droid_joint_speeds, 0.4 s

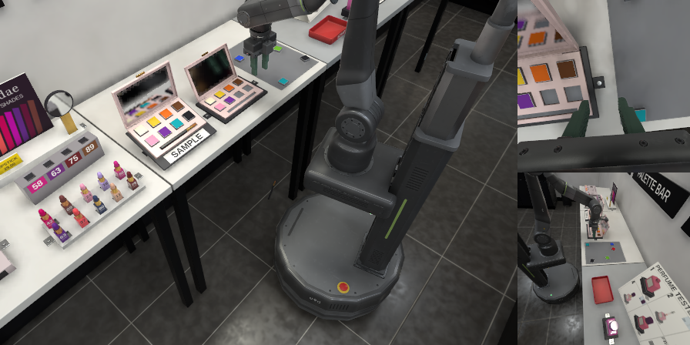R joints 4 18 98 0 63 13, 443 -88 928, 0 0 -100, -29 -96 0, 41. Torso joints 353. Camera -49 921 1708, 28 -58 -77, -89 -45 1

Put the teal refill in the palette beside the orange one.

[0.29, -0.19, 0.33, -0.01, -0.14, -0.11, 0.63, 0.000]
